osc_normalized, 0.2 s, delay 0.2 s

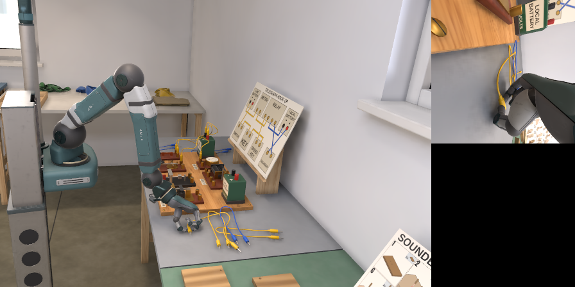R 426 -343 1, -1 -61 -79, 100 -5 2, 2, tips 17 33 106, 18 58 108, 6 43 72. Base. Camera 0 -1443 755, 39 86 -33, 92 -39 7

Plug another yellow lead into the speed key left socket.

[0.001, 0.005, 0.001, 0.000, 0.000, 0.000, 0.89, 0.001, -0.008, 0.000, 0.000, 0.007, 0.001, 0.000, 0.000, 0.000, 0.000, 0.000, 0.000]
